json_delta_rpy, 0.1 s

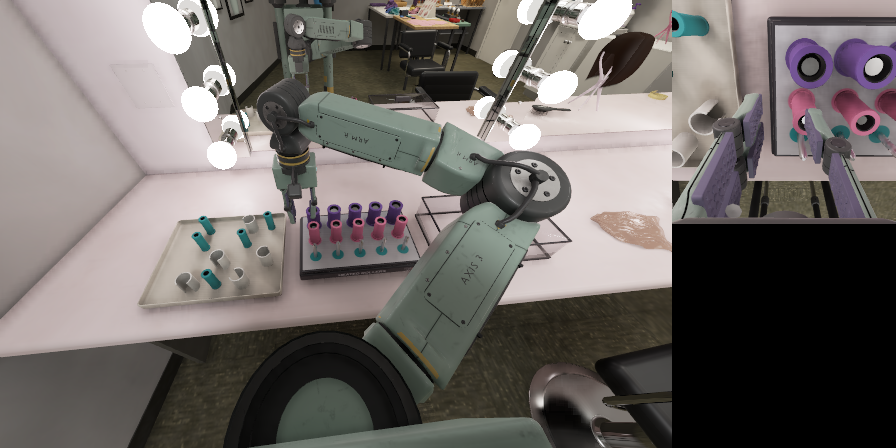R 626 36 139, 0 0 -100, 0 -100 0, 36. Base. Head -6 49. Camera 234 -8 534, 66 -7 -75, -10 -100 0

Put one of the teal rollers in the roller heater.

{"arm": {"position": {"x": 12.4, "y": 18.4, "z": -4.1}, "grip": 0.25}}
